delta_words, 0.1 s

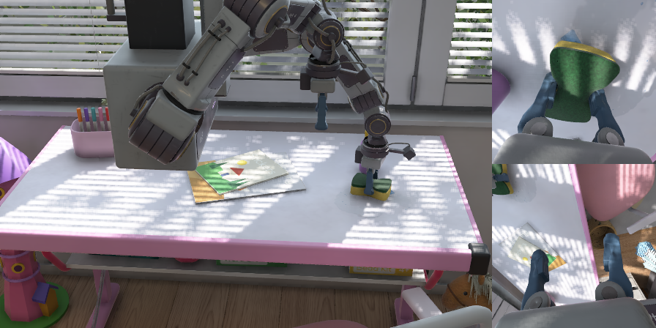R 144 550 1193, 0 100 0, -11 0 -99, 72. L 304 841 1398, 0 100 -1, -40 -1 -92, 37. Base. Camera 863, -1 48 87, 100 2 0

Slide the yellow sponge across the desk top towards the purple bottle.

R right 0 L right 31 down 1 near 8 tipaway 0 close 2 B500500500
